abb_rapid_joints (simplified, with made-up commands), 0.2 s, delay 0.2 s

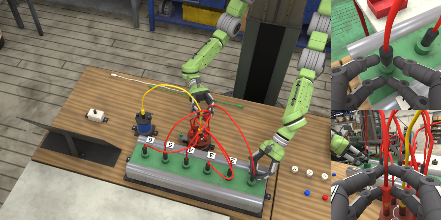R joints 23 -31 56 58 113 -63 7, 587 -193 992, 86 51 -1, 51 -86 0, 2, tips 19 -8 144, 18 10 146, -18 12 145, -18 -12 145. L joints -6 26 30 37 36 -58 74, 780 57 940, 65 -33 -69, -49 -87 -4, 17, tips 17 17 145, 18 -16 146, -18 -8 145, -18 8 145. Torso joints 768. Base. Camera 1535 -44 2252, -58 -20 -79, -30 95 -2
T_ROB_R: MoveAbsJ [22.9,-31.1,55.7,57.5,112.7,-63.0,7.5], v10, fine, tool0;
T_ROB_R: g_MoveTo 2.2;
T_ROB_R: Set_thumb [19.0,-8.0,144.4];
T_ROB_R: Set_index [18.4,10.2,145.8];
T_ROB_R: Set_middle [-18.4,12.4,145.4];
T_ROB_R: Set_ring [-18.4,-11.5,145.3];
T_ROB_L: MoveAbsJ [-6.1,25.5,29.9,37.1,35.7,-57.8,73.7], v10, fine, tool0;
T_ROB_L: g_MoveTo 17.4;
T_ROB_L: Set_thumb [17.2,17.1,144.5];
T_ROB_L: Set_index [18.4,-16.3,145.8];
T_ROB_L: Set_middle [-18.4,-7.8,145.0];
T_ROB_L: Set_ring [-18.4,8.1,145.2];
Set_torso [768.4];
Set_base [0.0,0.0,0.0];

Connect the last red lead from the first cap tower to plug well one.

T_ROB_R: MoveAbsJ [23.0,-31.1,55.6,57.5,112.7,-63.0,7.4], v10, fine, tool0;
T_ROB_R: g_MoveTo 0.0;
T_ROB_R: Set_thumb [18.0,20.0,126.4];
T_ROB_R: Set_index [18.4,-31.0,115.1];
T_ROB_R: Set_middle [-18.4,-30.6,115.2];
T_ROB_R: Set_ring [-18.4,31.5,115.3];
T_ROB_L: MoveAbsJ [-6.0,25.6,30.1,37.1,35.7,-58.1,73.9], v10, fine, tool0;
T_ROB_L: g_MoveTo 21.8;
T_ROB_L: Set_thumb [18.2,19.2,145.5];
T_ROB_L: Set_index [18.4,-18.4,145.8];
T_ROB_L: Set_middle [-18.4,-18.1,145.8];
T_ROB_L: Set_ring [-18.4,18.4,146.1];
Set_base [0.0,-0.2,0.0];
